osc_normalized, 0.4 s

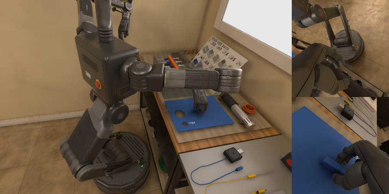R 376 -356 45, 0 1 -100, -50 -86 -1, 20, tips 15 28 124, 24 64 126, 6 63 125, -10 40 66, -21 39 59. L 381 399 249, 19 10 -98, 85 49 21, 32, tips 14 -24 124, 23 -70 125, 6 -70 125, -10 -40 66, -22 -39 59. Base. Camera -330 -619 719, 52 54 -66, 74 -67 4

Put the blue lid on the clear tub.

[0.000, 0.000, 0.000, 0.000, 0.000, 0.000, 1.00, 0.001, 0.043, 0.005, 0.001, -0.042, 0.001, 0.000, -0.002, -0.004, 0.000, 0.000, 0.000, 0.000, 0.000, 0.000, 0.000, 0.000, 0.000, 0.000, 0.000, 0.000, 0.34, 0.000, 0.000, 0.000, 0.000, 0.000, 0.000, 0.000, 0.000, 0.000, 0.000, 0.000, 0.000, 0.000, 0.000, 0.000, 0.000, 0.000, 0.000]
